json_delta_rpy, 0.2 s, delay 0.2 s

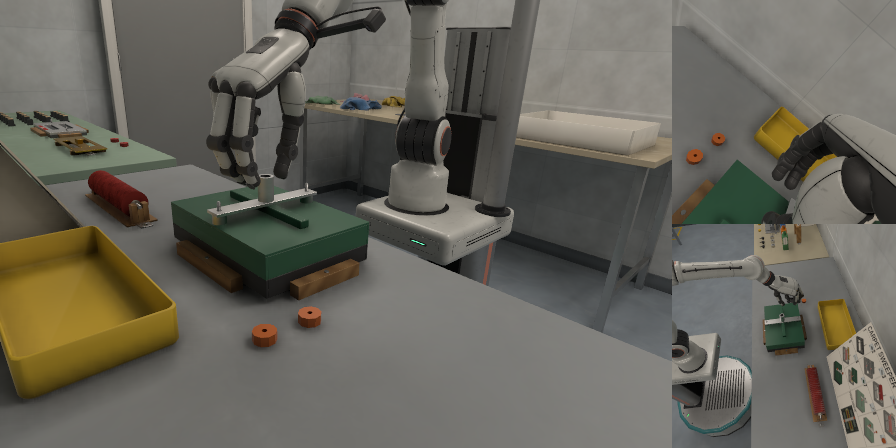R 651 156 985, 2 1 -100, 99 10 2, 40, tips 21 36 177, 33 97 178, 9 97 178, -14 57 94, -31 55 85. Camera 1016 686 1145, -65 -67 -35, -73 68 4

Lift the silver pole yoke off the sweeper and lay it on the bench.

{"arm": {"position": {"x": -14.0, "y": -18.3, "z": -18.0}, "rotation": {"roll": 0.0, "pitch": 0.0, "yaw": -1.7}}}
